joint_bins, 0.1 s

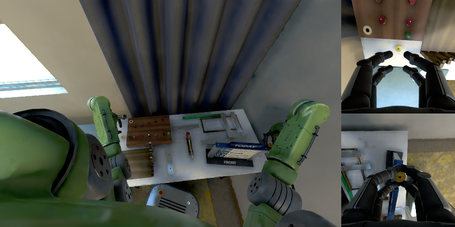R joints 20 -15 82 41 119 142 -101, 466 -361 254, -7 -8 -99, -91 -40 9, 0, tips 20 2 143, 18 8 148, -18 6 146, -18 -1 143. L joints 42 -17 49 69 45 -126 28, 360 450 129, 1 -1 -100, -90 -43 0, 22, tips 19 19 146, 18 -19 147, -18 -19 147, -18 19 147. Torso joints 836. Base. Camera 99 22 889, 52 17 -84, 31 -95 0

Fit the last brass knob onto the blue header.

128 128 128 128 128 128 128 0 128 128 128 128 128 128 128 128 128 128 128 128 129 133 118 123 120 142 120 44 128 128 128 128 128 128 128 128 128 128 128 128 128 128 128 128
